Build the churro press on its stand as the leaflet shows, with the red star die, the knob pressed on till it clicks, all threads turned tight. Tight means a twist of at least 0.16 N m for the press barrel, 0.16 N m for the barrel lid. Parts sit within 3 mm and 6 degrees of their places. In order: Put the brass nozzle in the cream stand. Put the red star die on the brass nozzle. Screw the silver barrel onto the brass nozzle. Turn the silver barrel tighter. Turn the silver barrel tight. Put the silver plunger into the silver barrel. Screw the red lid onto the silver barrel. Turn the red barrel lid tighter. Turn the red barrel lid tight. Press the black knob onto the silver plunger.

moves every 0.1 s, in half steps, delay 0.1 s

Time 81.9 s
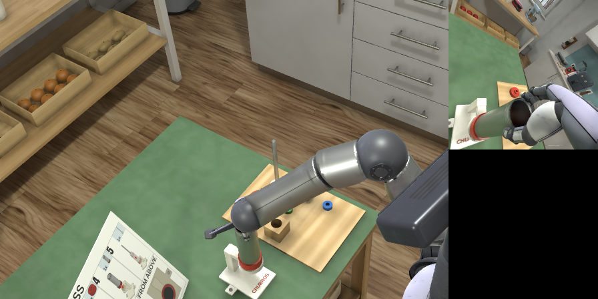C547 R484792456500600500514500599043t513510605i521566605m505566605r491536547e546709427

R499498496502628499500
R499498498502604499500
R499498498502570499500
R499498498500536500500
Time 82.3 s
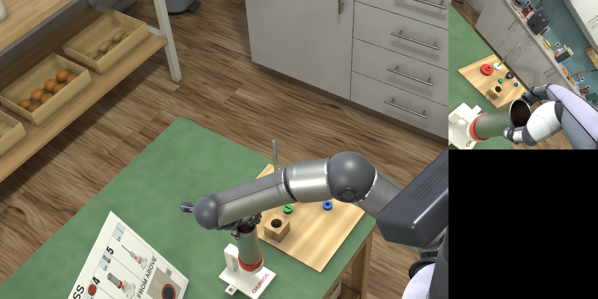C547 R484792456500600501570499572043t512510605i521566605m505566605r491536547e536717426

R499498498500514500500
hold
hold
R499498498500502500500t503523496i498489499m500488497
Rt501508499i499496499m500496499
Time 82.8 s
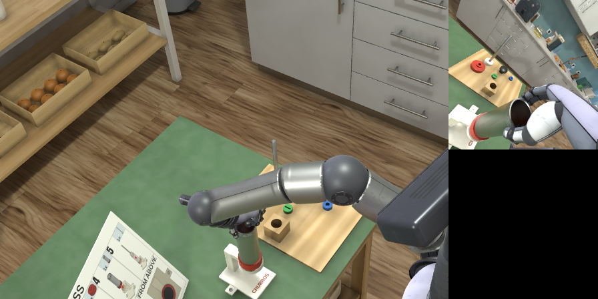C547 R484792456501600501577499564043t512510605i521566605m505566605r491536547e534720427

R499498498500478500500t500499500i500501500m500501500e511488503
R499498498500448500500t500498500i500502500m500502500
R499498498500410500500t500497500i500503500m500503500
R501498498500384500500t500496500i500504500m500503500e565442499
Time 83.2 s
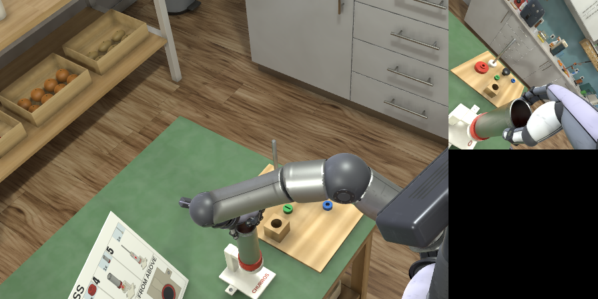C547 R483792456500600500569499572047t512509605i521568605m505569606r491536547e535718427

R501498498500368500500t500493500i500507500m500507500r500499504
R503498497500364500500t500496500i500505500m500505500e584444529
R503498497500364500500r500500505
R501498496500364500500t500501500i499500500r501499505e586468564
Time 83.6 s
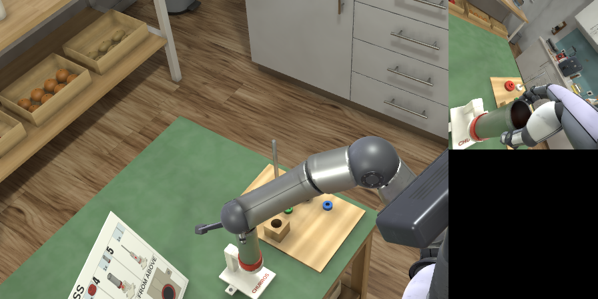C547 R483792456500600501491499600059t512503605i521575605m505575606r491535550e551706430

R501500496500362500500
R501500496498364501500
R501500498498374501500r500500501e578530633
R500498500498386501500r500500501
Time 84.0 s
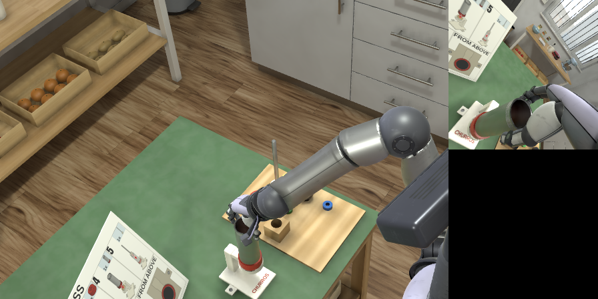C547 R483792456500600501426500567059t512504605i520575605m505575606r492534554e562704441

R498500501501392502500
R498498501501394502500e555630655
R498498501501394502500
R501498504500392500500
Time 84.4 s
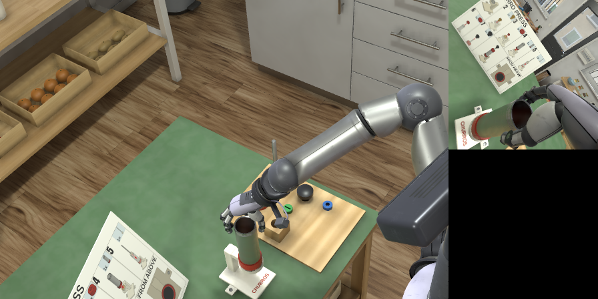C547 R483792456500600500400500497059t512504605i520574605m505575606r492534555e576725474

R501498502500386500500
R500500500500378500500
R499500498500370500500
R499500496498364501500
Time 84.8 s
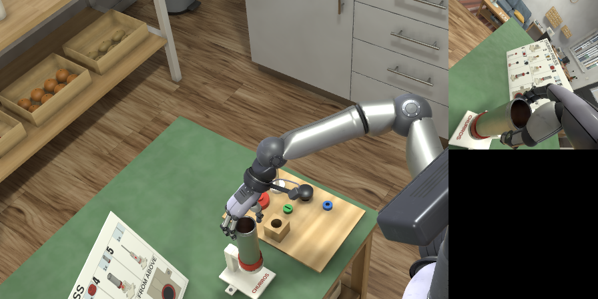C547 R484792456501600500420501441058t512504605i520574605m505575606r492534555e573738481

R499498496498362501500
R500498494498374501500e398530466
R501498496498396501500
R501498496500428500500
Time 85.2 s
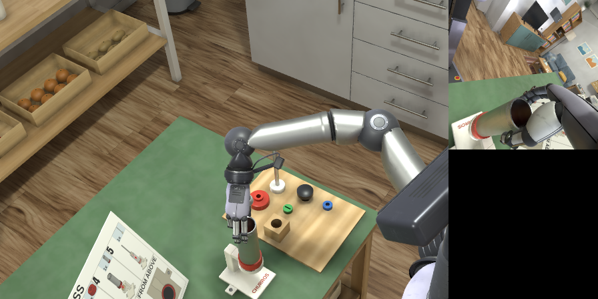C547 R483792456501600499488499401058t512504605i520574605m505575606r492534555e556745478

R501498498
R503498497502486499500
hold
hold
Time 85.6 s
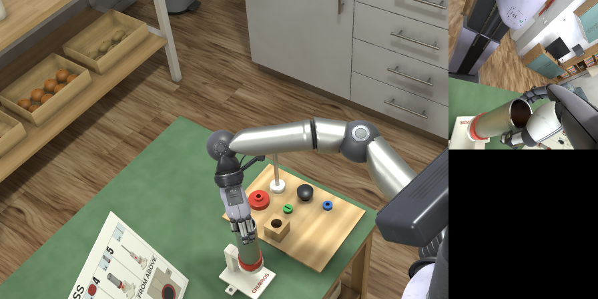C547 R483792456501600499520499402058t512504605i520574605m505575606r492534555e549747474

hold
R499498496500490500500t500505500i500495500m500495500
R499498496500480500500
R499498498500480500500i500495500m500495500
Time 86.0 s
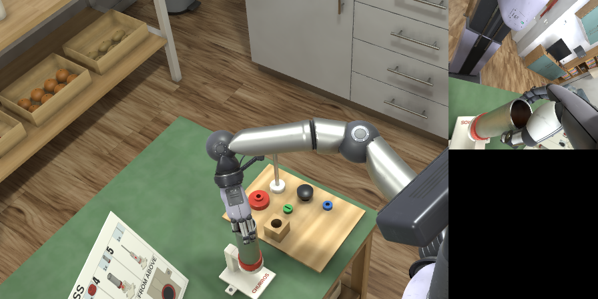C547 R483792456501600499523499403054t512506605i520572605m505573606r492534555e548747474

Rt500504500i500495500m500495500
R501500498t500504500i500495500m500495500
Rt500504500i501500500m500494500
Rt500504500i500498500m500498499
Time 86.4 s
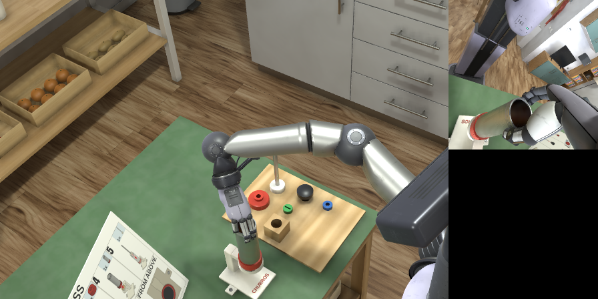C547 R483792456501600499530499405047t512509605i520569605m505568606r492534555e546747473

R501498498500504500500t501516498i499493499m500493498r500500498
R501498498502524499500t502526494i499487498m500488496
R501498498502552501500t503529493i499485498m500486496r500500497
R501498498502590501500t503529493i499484498m500485496
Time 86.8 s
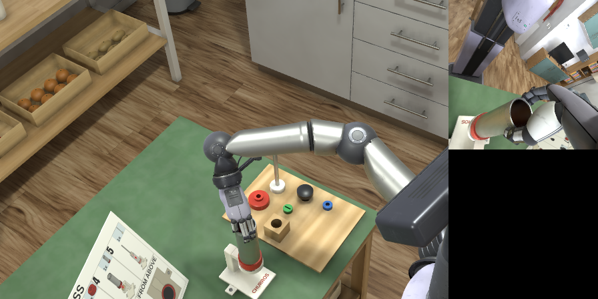C547 R483792456501600500522499402044t512511604i520568605m505567605r492534554e547747473

R503498497501614502500m500484496r500500498
R503498497498610501500r500500498e595488538
R501498498499588502500t506529492r500500498
R499498498499566502500
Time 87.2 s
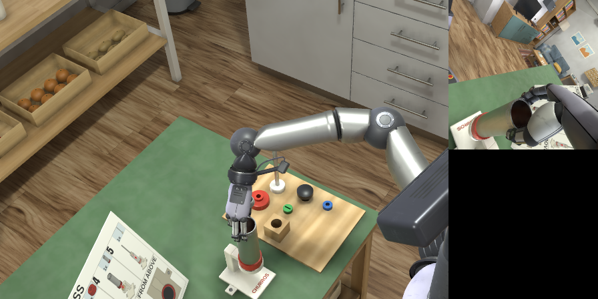C547 R484792456501600500461500408043t507512604i521567605m506568605r492534551e561744480

R498498499501548502500t511529493r500500498
R499498498500530500500
Rt514530493r500500498
R499498498500506500500
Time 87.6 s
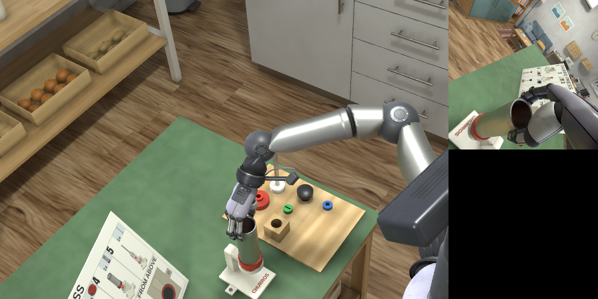C547 R484792456500600499439499421042t505512604i522566605m506568605r492534549e569742482

Rt517530492i496486497r500501499
hold
R499498498t514523496i497489498m498487497
Rt505508500i499496500m499496500
R499494498t499499500i501501500m500501500r500499500
R499482498t500498500i500502500m501502500
R500466500t500497500i500503500m501503500
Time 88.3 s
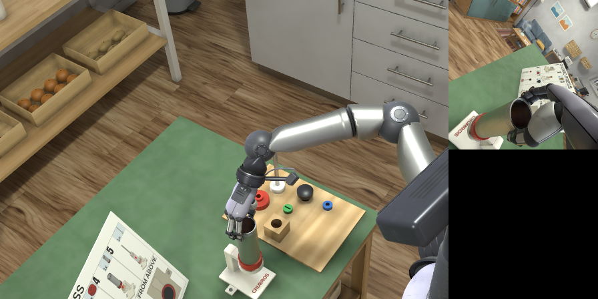C547 R483792456500600499438499421045t505510604i522567605m506568606r492535548e569742482

R502444506499506496500t500496500i500504500m500504500
R504430513493514492500t503490500i499511500m499510500r500500504
R509442535485530484500t505492500i498509500m499508500r500499505
R514464559474544477500t506495501i498505500m499503500r500500506
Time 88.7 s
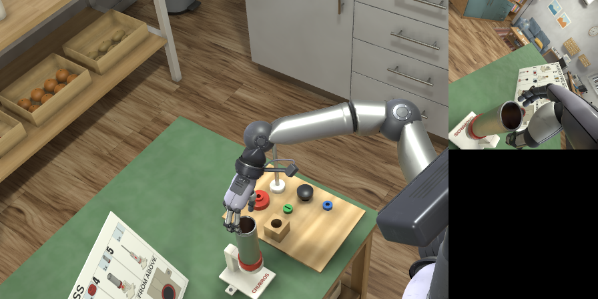C547 R484784457502600498435500424055t505506604i522572606m507574606r492534549e570739481

R522490585462562470500
R525504603450574467500t503501500i499499500r500501503
R530512612443582471500
R533512615437584477500
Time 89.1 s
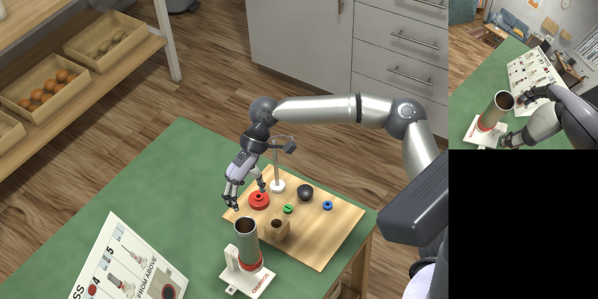C547 R488780473514594469410499456063t511501605i520578606m506577606r492534555e575742483

R535514615435586486500t501500500
R537514616433586493500
R539516614432586504500
R541516613433586514500
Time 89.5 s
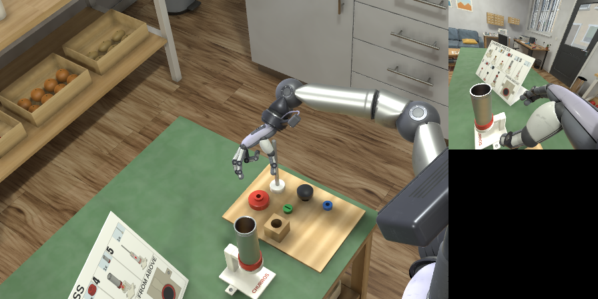C547 R492782490498576435400499501063t512502604i520577605m506577606r492534556e582748486

R541518609436586524500
R543518606440584531500
R541516600447582537500
R537514593454578541500
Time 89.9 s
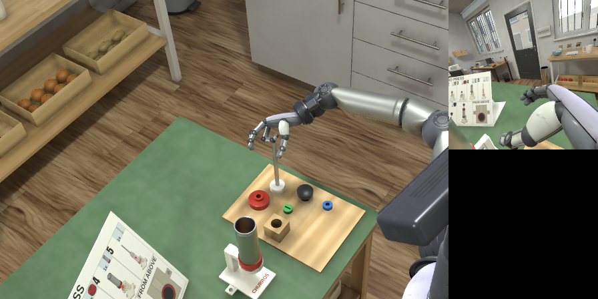C547 R498784510452543423415499552063t513502604i520577605m506577606r492534556e598759487

R532514578464568538500
R525516561472554532500
R514520538483536520500
R506526519491520511500
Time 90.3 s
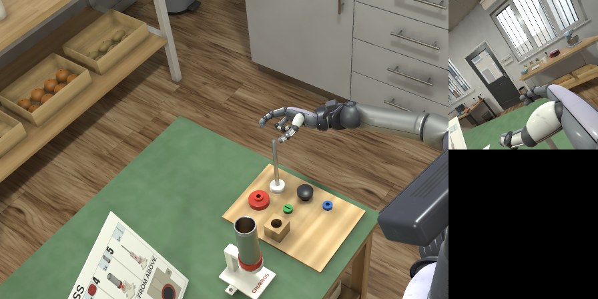C547 R503785526417510445444499583063t513502604i520577605m506577606r492534556e608767484

R502530508497510505500
R501532502
R499522498
hold
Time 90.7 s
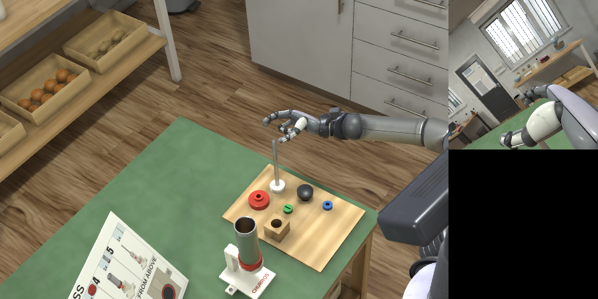C547 R504791529412504453453500588063t513502604i520577605m506577606r492534556e607767485

hold
hold
R499498498
R499500498t500504500i500497500m500496500
R499510498t500512500i500489500m500488500
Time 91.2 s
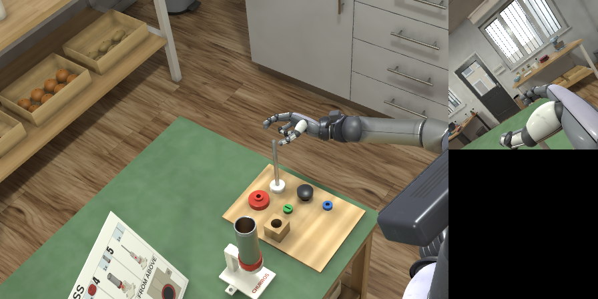C547 R504792529412504453453500588063t513502604i520577605m506577606r492534556e607767485

R499522498t500512500i500489500
R500542500t500511500i500489500m500488500
R498556501500498500500t500509500i500493500m500494500
R500554500t500503500i500495500m500494500
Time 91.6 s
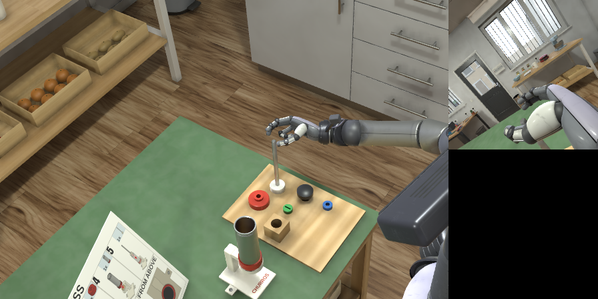C547 R504797529412504452452500588038t513514605i520565606m506564606r492534556e606767485

R499540498t500503500i500495500
R499522498i500498499m500497499
Rt501511498i500494499m499494498r500500499
Rt500503499i500498499m500498499r499500500
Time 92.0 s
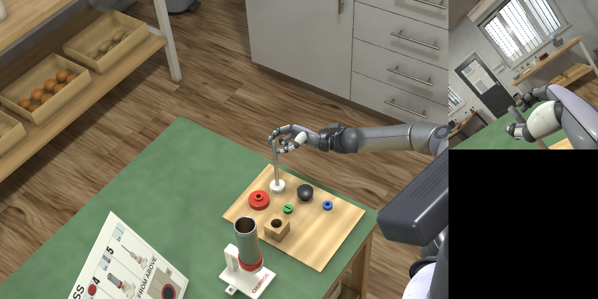C547 R504804529412504452452500588029t513518605i520560605m506559605r492534556e601768486

Rt501509498i500495499m500496499r500500498
Rt499496501i500502501m500503501r500500501
Rt499500501i500498501m500498501
R499502496t499501501i500498501m500497501r500500501
R501504496500502500500i500495500
Rt500505500i500495500m500495500
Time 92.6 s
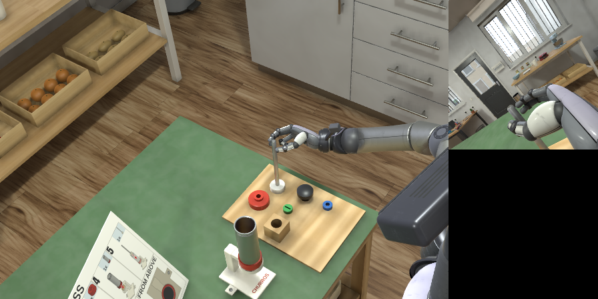C547 R504804529412504452452500588021t512523604i520556605m505555605r492534556e601768487

Rt500504500i500495500m500495500
R499500496t500504500i500495500m500495500
Rt500504500i500494500m500494500
Rt500499500i500494500m500500499
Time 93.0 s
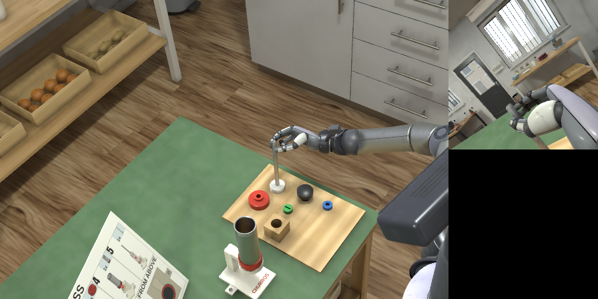C547 R504805529412504453453500588010t513527605i520550606m505550606r492534556e601768486

R499498498t500502499i500499499m500498499
Rt501508498i499498499m500497498r500500499
R499496498t501513496i499497498m500495498r500500497
R499484496t501513496i499495498m499494498
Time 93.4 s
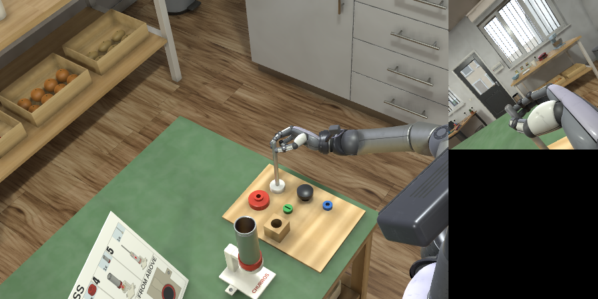C547 R504805529412504453453500588009t513527605i520549606m506549605r492534555e601768486

R498466492500498500500
R493442477501492502500i499494498m499493497r500500498
R489420457501486502500r500500498
R482400434500480500500r500500498
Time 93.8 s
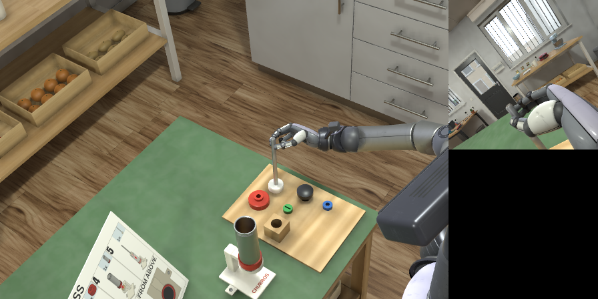C547 R503800528413504451451500587007t513528604i520548605m505548606r492534552e603767486

R478384421500476500500
R474376414500474500500r500500498
R474374414500472500500
R474376414500472500500
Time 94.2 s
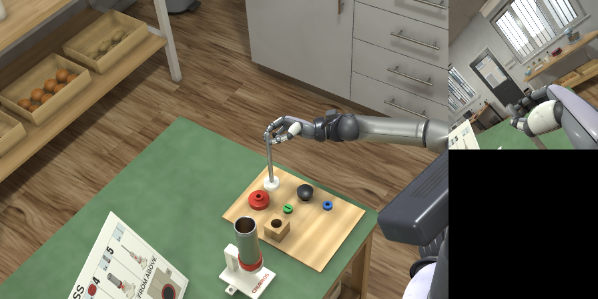C547 R500781515420503440440500580007t513528604i520548605m505548605r492534550e610767484

R474376414500472500500r500501498
R473378410500472500500
R471380404500472500500
R468392395500472500500
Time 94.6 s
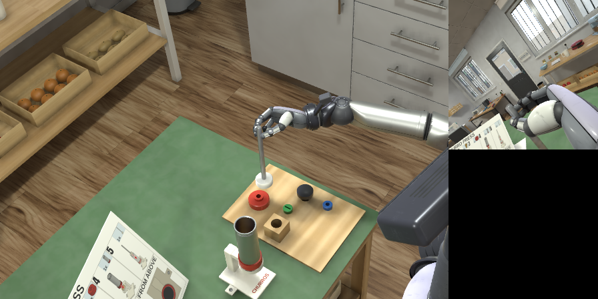C547 R495760499431503427427500569007t513528604i520548605m505548605r492535548e610765484

R466406383500470500500r500501499
R463434371500470500500
R461458364500472500500e459474508
R463480371500476500500e458478506
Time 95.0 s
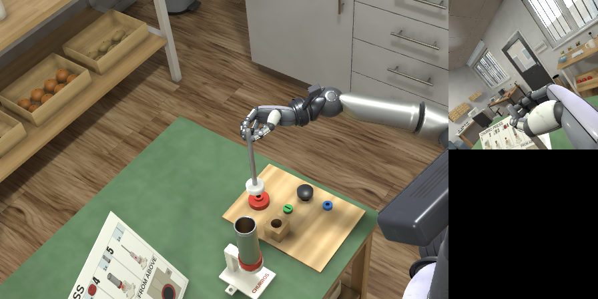C547 R490743479445503416416500555007t513528604i520548605m505548605r492536547e604759485

R469494390500480500500
R479504425500486500500
R489514455500492500500
R496520478
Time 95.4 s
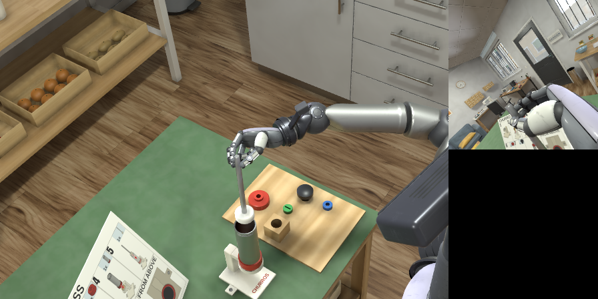C547 R484741460457504410410500543007t513528604i520548605m505548605r492536547e597755486

R499518490
R499512496
R499504498
hold
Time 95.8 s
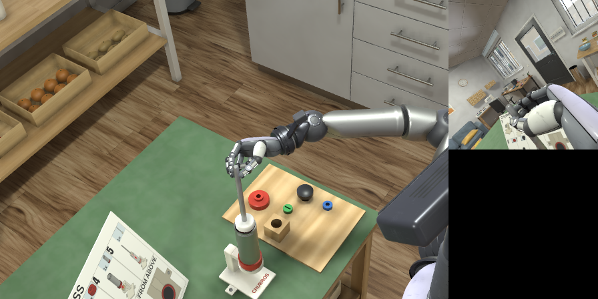C547 R484744457458503409409500542007t513528604i520548605m505548605r492536547e597756486

hold
R501500502
R500502506
R500508506
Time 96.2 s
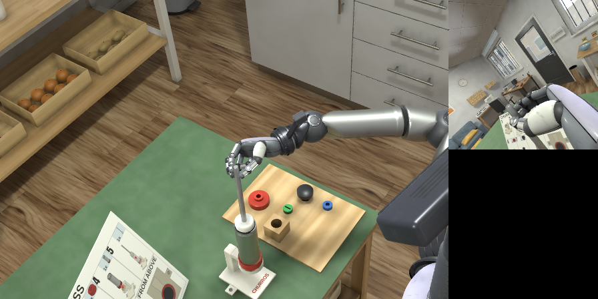C547 R484744458458503409409500542007t513528604i520548605m505548605r492536547e597756487

R499510502
R500512500
R499510498
hold
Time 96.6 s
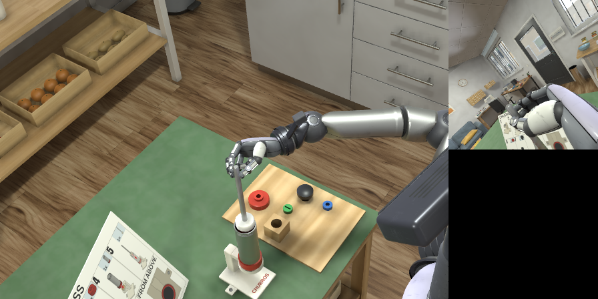C547 R484746459458503409409500542007t513528604i520548605m505548605r492536547e597757487

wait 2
R501500496
hold
R501504498
R499512498
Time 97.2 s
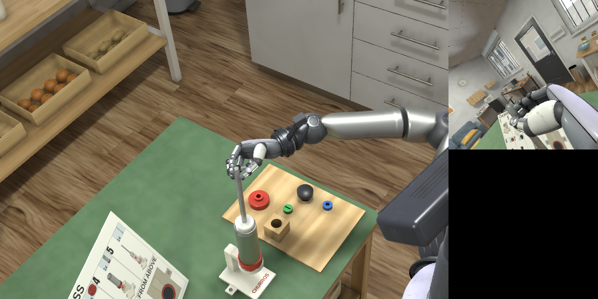C547 R484747459458503409409500542007t513528604i520548605m505548605r492536547e597757487

R499528496
R499546496
R501562496t500511497
R501574496
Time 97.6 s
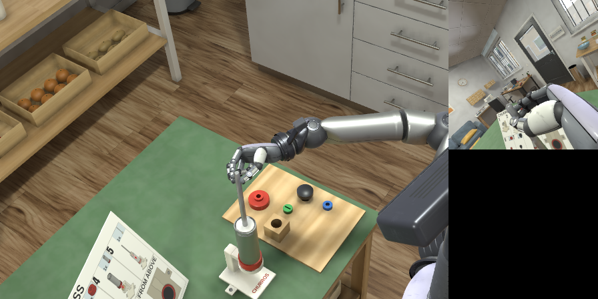C547 R484751458458503409409500542007t513528604i520548605m505548605r492536547e597758487

R501578496
R501580496
R501572496
R498560494
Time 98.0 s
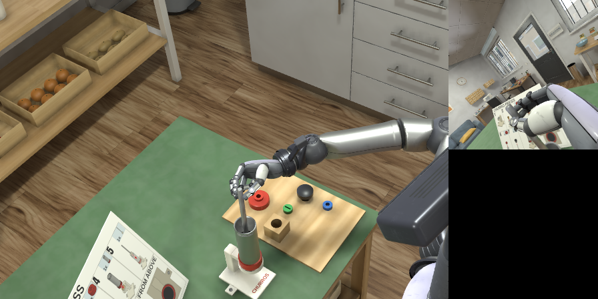C547 R484765458458503409409500542007t512528605i520548605m505548605r492536547e598762487

R499544496
R499530496
R501520498
hold
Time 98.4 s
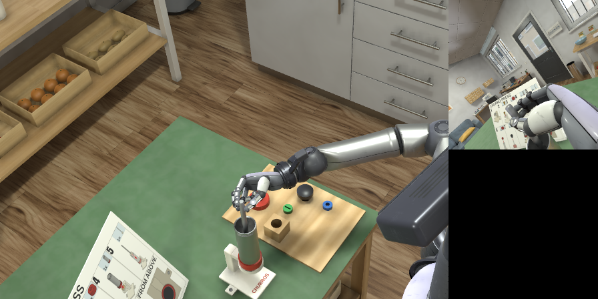C547 R484774458458503409409500542007t512528605i520548605m505548605r492536547e597765487

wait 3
Rt500509497i499496499m500495498
R499498496t500503499i500499499m500498499
Rt500499500i500501500m500501500
R499496496t500498500i500502500m500502500
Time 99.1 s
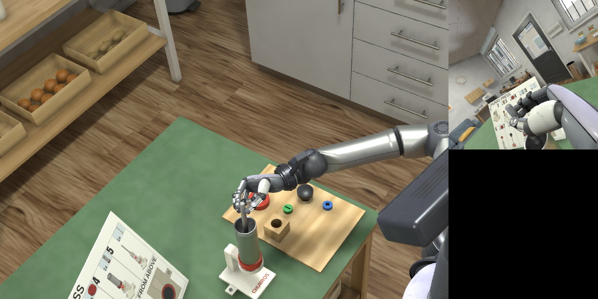C547 R484775458458503409409500542008t513528605i520548605m505548605r492536547e597765487

R499484498t500497500i500503500m500504500
R499466498t500496500i500504500m500504500
R501448502t500489500i500512500m500512500r500499504
R500442506504500499500t500482500i500520500m500519500r500498505
